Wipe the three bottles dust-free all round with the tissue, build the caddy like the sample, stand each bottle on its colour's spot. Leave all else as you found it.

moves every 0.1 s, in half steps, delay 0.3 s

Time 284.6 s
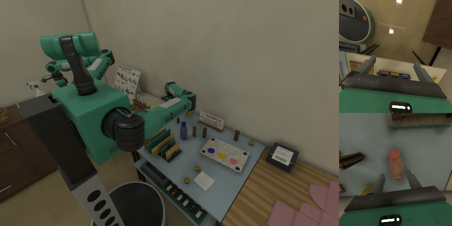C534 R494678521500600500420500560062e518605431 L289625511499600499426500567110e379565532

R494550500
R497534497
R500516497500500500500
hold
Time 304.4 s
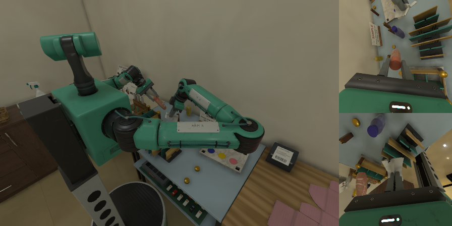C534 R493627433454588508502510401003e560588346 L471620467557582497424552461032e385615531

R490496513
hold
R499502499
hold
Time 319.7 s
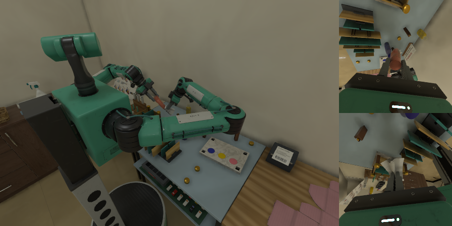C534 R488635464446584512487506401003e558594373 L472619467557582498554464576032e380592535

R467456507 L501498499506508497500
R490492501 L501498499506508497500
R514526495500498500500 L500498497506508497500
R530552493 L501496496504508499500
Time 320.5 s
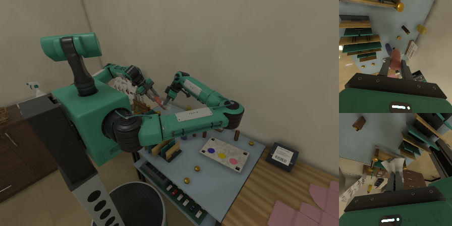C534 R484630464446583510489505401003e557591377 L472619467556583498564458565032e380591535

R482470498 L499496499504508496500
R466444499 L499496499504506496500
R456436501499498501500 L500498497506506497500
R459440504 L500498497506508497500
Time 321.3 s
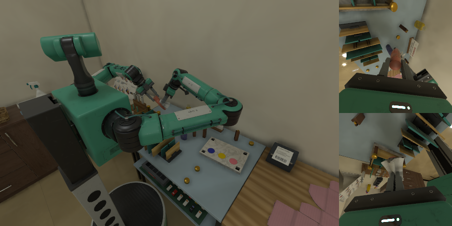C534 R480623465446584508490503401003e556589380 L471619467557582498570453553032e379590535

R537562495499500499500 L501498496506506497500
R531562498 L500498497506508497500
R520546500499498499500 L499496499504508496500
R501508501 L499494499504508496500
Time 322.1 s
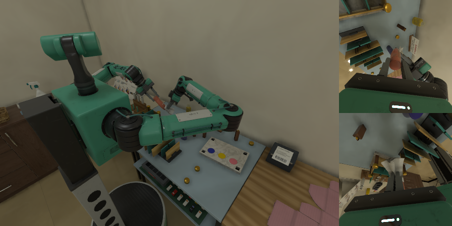C534 R488635466446584506492502400003e557594377 L472619467557582498576449541032e379589536

R467456501 L500496500506508497500
R492492500499498501500 L501498499506506497500
R510522499 L501498499504506499500
R511522497 L503498497
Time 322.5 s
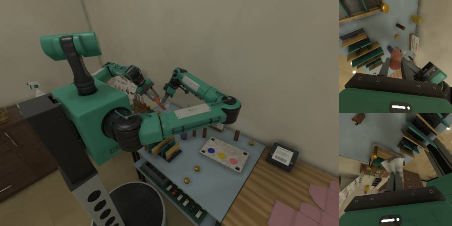C534 R480623466446584505493502400003e556588382 L472619467557582497578447535032e379589536

hold
R497502497
hold
L499496499
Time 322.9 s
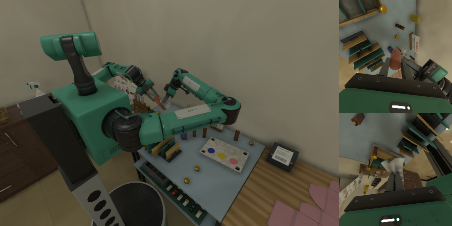C534 R482626466445584504494501400003e555589382 L472619467557582497579447531032e379588536

hold
hold
hold
hold
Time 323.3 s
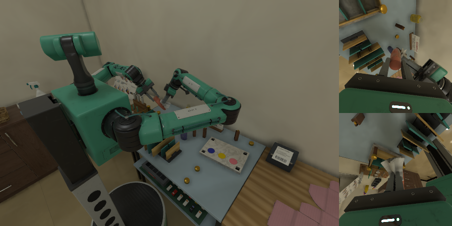C534 R482626466445584504494501400003e556589382 L472619467557582497579447531032e379588536

R514528500 L501496499503504497500
R530556502 L501496499506506497500
R531562500 L501496499506506497500
R521548499499498499500 L501496499506508497500
R501510499 L501494499504508496500
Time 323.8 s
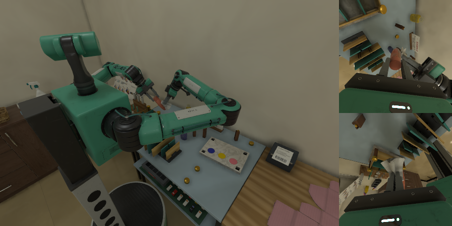C534 R484630467445584504494501400003e556590381 L471619467557582497579446528032e379588536

R482470501 L499496499504508496500
R466444502 L499496499504508496500
R456436501499498501500 L501498499504508496500
R459440498 L501498499506506497500
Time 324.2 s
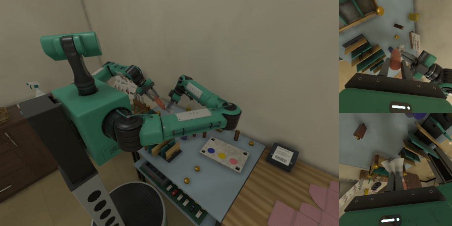C534 R488636467446584503495500400003e556595380 L472619467556583498581446522032e379587535

R470456495 L501498499506506497500
R492490497500498500500 L501498496506508497500
R516526502 L500498497506508497500
R531552503 L501498499507508499500
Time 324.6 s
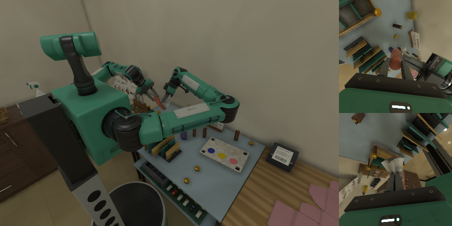C534 R480623468446584502496500400003e555589384 L471619467557582498582444515032e378587536

R535564499 L501496499507508499500
R531560495499498499500 L501496496506508497500
R520546495 L501494496504508496500
R501508499 L500494497504510496500
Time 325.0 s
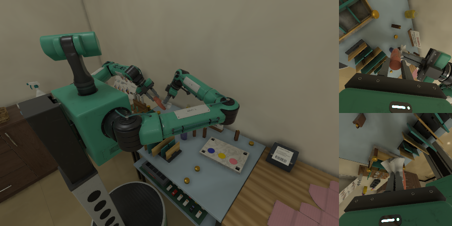C534 R484630468445584501497499400003e555591384 L471620467556583498582444507032e378587536

R483470503 L500496500507510496500
R467444504499498501500 L499496499507508496500
R456436501 L500496497506508497500
R460440497 L501498499506510497500
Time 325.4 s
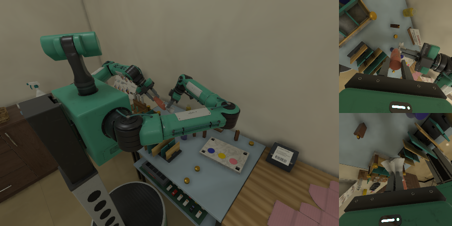C534 R488635468446584500497499400003e555595382 L472619467556583498583444500032e378586536

R468456492499498499500 L503498497506510497500
R492490497 L500498497506508497500
R517526503499498501500 L500498497507508499500
R534552503e503526492 L501498499507510499500
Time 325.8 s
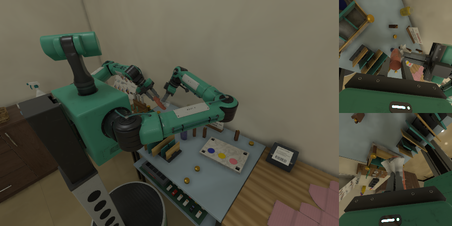C534 R480623468445584499498498400003e554589386 L472619467557582498582443491032e378586536

R538562499e504524487 L501496499507510499500
R531560495499498499500e504528487 L500496497507510496500e494496500
R519546490 L500496497507510496500
R501506496 L500494497507510496500
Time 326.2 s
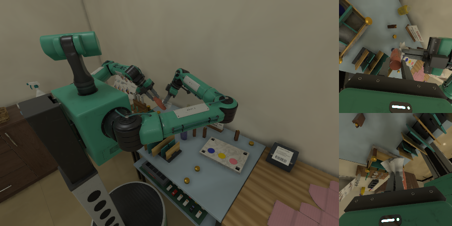C534 R485629469445583497500497400003e554590386 L472619467557582497581444483032e378585536

R483470503500498500500 L500496497507510496500
R467444504 L500496497509510497500
R459434501500498500500 L501496499507510496500
R459440495499498499500 L501496499506510497500
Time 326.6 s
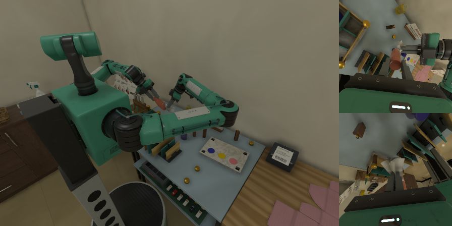C534 R488635468445584496501496400003e555594384 L472619467557582498579445474032e378584535

R465456492 L500498497507512499500
R492492497499498501500 L500498497509512497500
R518526502 L501498499509512497500
R535550502499498501500 L501498499508512500500
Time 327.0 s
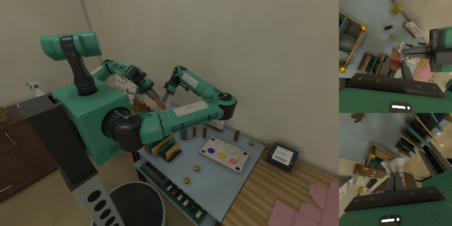C534 R481623468446584495502495400003e553587388 L472619467557582497576446465032e377583535

R540562498 L500496497508510500500
R531562492499498499500 L500496497509510497500
R520548489 L500496497509512497500
R502508493499498499500 L499496499510512496500
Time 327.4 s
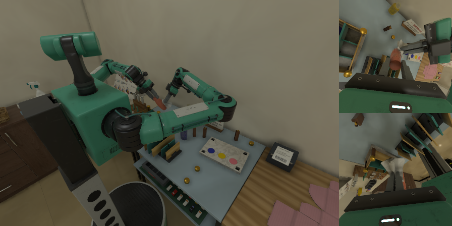C534 R485629469445583493504494400003e553590388 L472619467556583497573449454032e377583535

R483468500499498499500 L499496499510512496500
R469444502 L499496499509512497500
R460436499500498500500 L501498499509512497500
R459442495499496501500 L500498497509514497500
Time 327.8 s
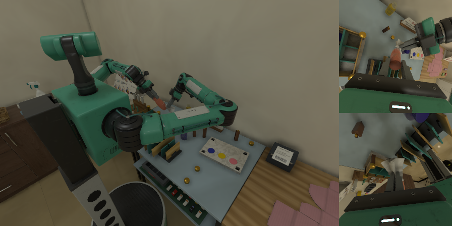C534 R488635468445583492505493400003e554594386 L472619467557582498568452445032e377582535

R466458494 L500498497509514497500
R493492496497498500500 L500498497509512497500
R518520499 L500498497510512499500
R518520499
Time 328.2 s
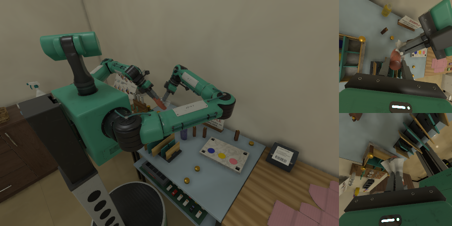C534 R481622468446583490507493401003e553588390 L472619467557582497561455435032e377581535

R507508499
hold
hold
hold
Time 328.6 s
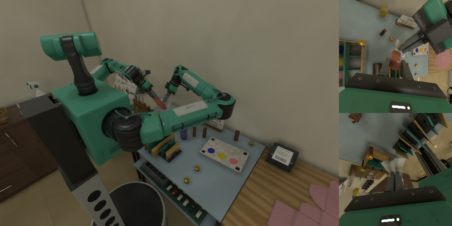C534 R483625468446583489507491401003e553588390 L472619467557582498557458429032e377581535

hold
hold
hold
hold
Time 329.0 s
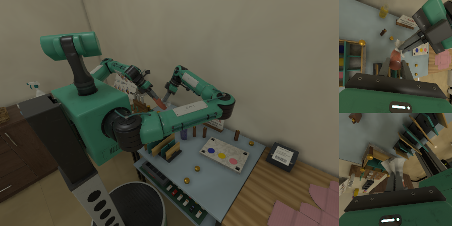C534 R483625468446583489507491401003e553588390 L472619467557582498557458429032e377581535

R514530495500498500500 L499498499504506499500
R530558491 L499498499507512499500
R530564491499498501500 L501496499510514499500
R517550492 L503494500511512497500
R500510494499498499500 L501494499510512496500
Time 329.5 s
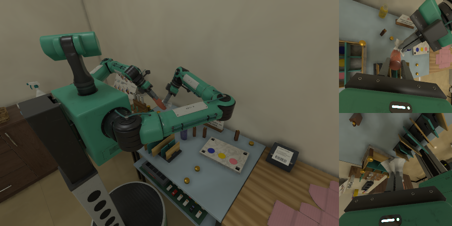C534 R485629468446583488508491401003e553589389 L471620467557582497555460426032e377581535

R483468497499498499500 L500496497510514496500
R466440499497496500500 L500496500511514495500
R456432501 L501496499510514496500
R456440501 L501496499510512496500
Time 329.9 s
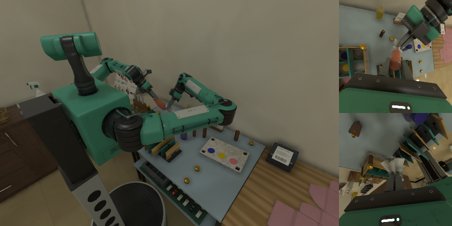C534 R488635467446583487509490401003e554594387 L472619467556583497547466419032e377580535

R463456499499498501500 L501498499510512496500
R490492496 L500498497510514499500
R520524495500498500500 L500496497510514499500
R538550494500498500500 L501496499510514499500
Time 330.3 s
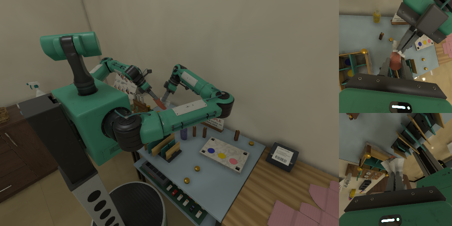C534 R480622467446583485511489401003e552588392 L472619467557582498538471412032e377579535

R540566492497498500500 L501496499510512499500
R530564493 L500496497509512497500
R517550495499498499500 L500496497509512497500
R500510497 L500496497509512497500
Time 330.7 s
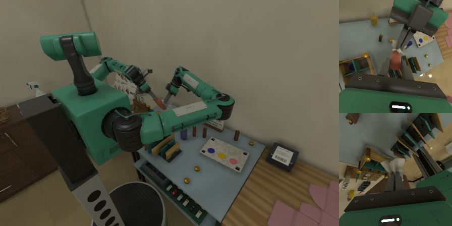C534 R485629467446582483512488401003e552590391 L472619467557582498528478406032e376578535

R482466498500496500500 L500496497509512497500
R466438499500496500500 L499498499510512496500
R455430499 L500498500510512496500
R453438504497498500500 L501498499509512497500
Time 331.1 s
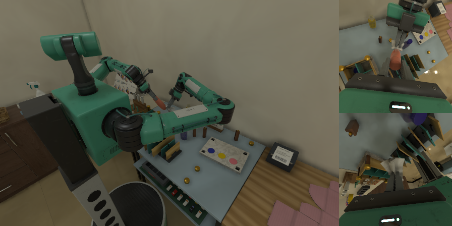C534 R488635466446582482513487402003e553594389 L472619467556583498519484403032e377577535

R462456504 L501498499507512499500e494492500
R493494498 L499498499507512499500
R523526492500498500500 L500496497507510499500
R540554489 L501498496510510499500
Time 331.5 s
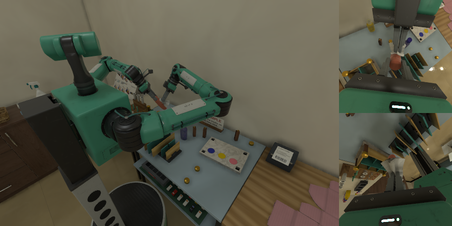C534 R480622467447582480515486402003e551587394 L472619467557582498509491401032e376577535

R541568494500498500500 L501498496510512499500
R533566496 L500496497507512499500
R517550497499498499500 L499496499506510497500
R497508497 L499496499507510496500
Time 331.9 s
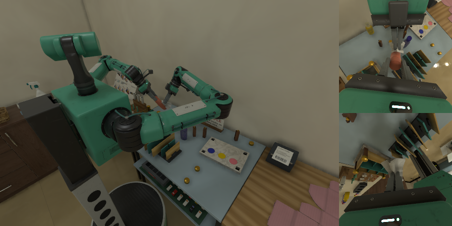C534 R485629466447582479517485402003e551590393 L472620467557582498500497400032e376575535

R482468498499498499500 L499496499509510497500
R467442498 L501496499509510497500
R458434499499498501500 L501496499509508497500
R460442502 L501496499507508496500
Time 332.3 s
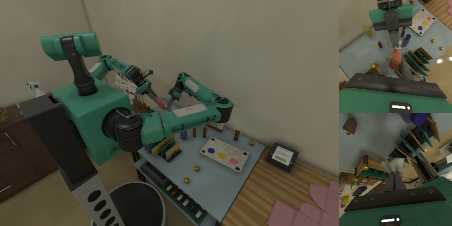C534 R488635466447582477518484403003e552594392 L472619467557582497492502400032e376575535

R467458504 L500498500506510497500
R492492500499498501500 L499500499507510499500
R517526492 L500498497507508499500
R534552492 L501498496507508499500
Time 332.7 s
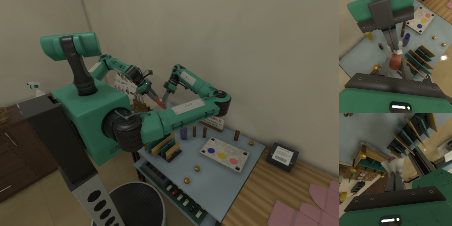C534 R480623467448582476519484403003e550588396 L472619467557582498485508402032e376574535

R538562494500498500500 L503498497507510499500
R530560496 L501496499507510499500
R517548500 L499496499506508497500
R500510500499498499500e497500506 L499496499507508496500
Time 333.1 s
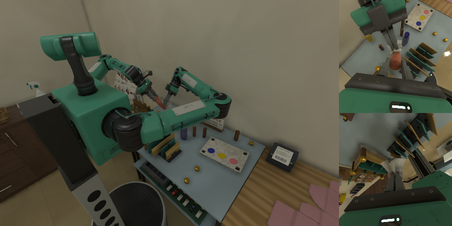C534 R485630466447581475520483404003e550591395 L472619467557582498478513403032e376574535

R482470498e494480514 L499496499507508496500
R467442498 L500496497506508497500
R458434499 L501498499506508497500
R459442504500498500500 L501498499506508497500
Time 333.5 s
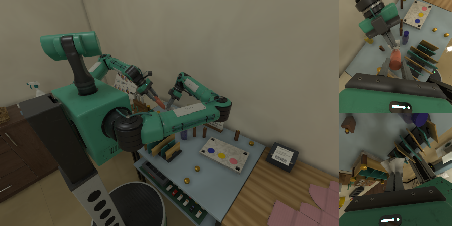C534 R488635467448581473521482404003e551594394 L472619467557582498471517406032e376573534

R472454505 L500498497506506497500
R508456509 L500498497504504499500
R541460505503506500500 L500498497
R536478474510516499500
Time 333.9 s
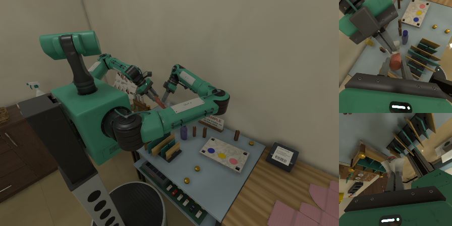C534 R480623467448581473522482404003e549588398 L472619467557582497465522409032e375572535

R515498438517524497500
R501506421521530499500
R497506419523530500500
R498506429520526500500
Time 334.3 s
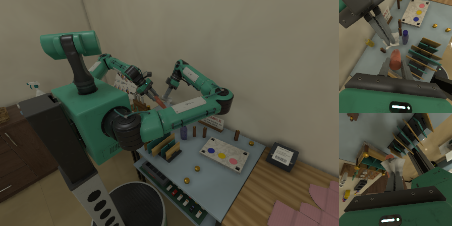C534 R485617465447583481514486402003e551584393 L472619467558582498464523409032e376572534

R498506443514522500500
R498504466507514502500
R497502486503506500500
R499500496
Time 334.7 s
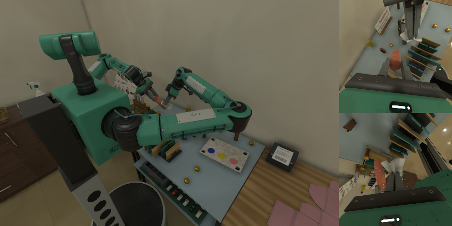C534 R486619449446584506493502400003e559586367 L472619467558582498464523409032e375572534

L497498500
hold
hold
hold
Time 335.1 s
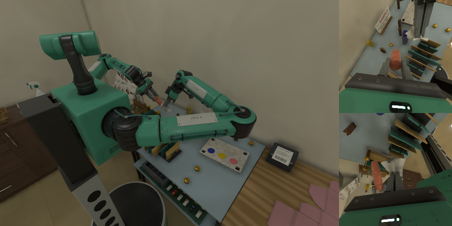C534 R486620446446584510488505401003e560587359 L472619467558582498464523409032e375572535

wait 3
L499498499477468500500
L499498499455436502500
L497498497448428501500
L497498497448428501500
L497500500448426501500
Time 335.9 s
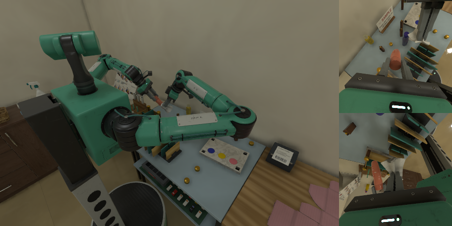C534 R486620446446584510488505401003e560587359 L472619467558582498480511403032e375573535

L499498499448424501500
L499498499446426502500e504518499
L499498499446426502500
L499498499448426501500
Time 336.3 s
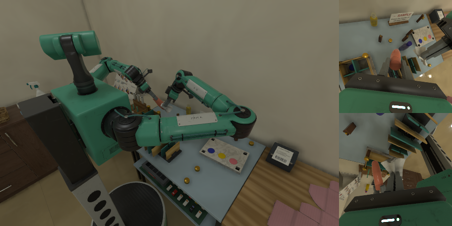C534 R486620446446584510488505401003e560587359 L472619467558582498535473411032e376579535

L497498497448426501500
L497498497446426502500
L499498499452432502500
L499498499470458501500
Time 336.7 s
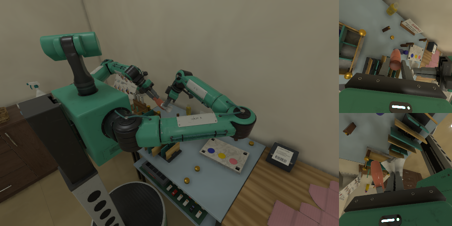C534 R486620446446584510488505401003e560587359 L472619467558582498574446460032e377583535

L499498499489484500500
hold
hold
L497498497479470501500e500500500
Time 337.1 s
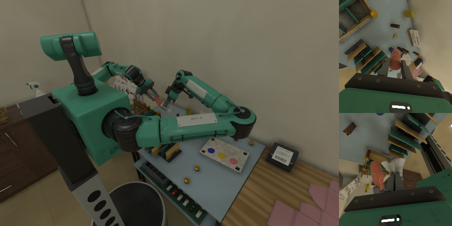C534 R486620446446584510488505401003e560587359 L472619467558582498582443508032e378587536

L497498497456438501500
L499498499448426501500
L499498499448426501500
L499498499448426501500
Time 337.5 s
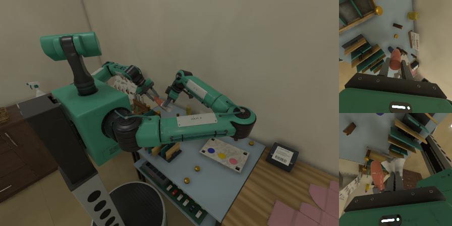C534 R486620446446584510488505401003e560587359 L472619467557582498579446529032e378587536

L499498499448426501500
L499498499446426502500
L499498499446426502500
L499500499448426501500
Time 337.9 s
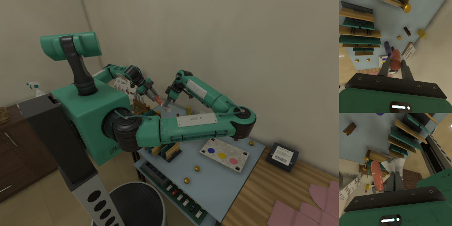C534 R486620446446584510488505401003e560587359 L472619467558582498546469583032e379592535

L499498499448426501500e501518499
L497498497448426501500
L497498497450430501500
L499500499469458500500
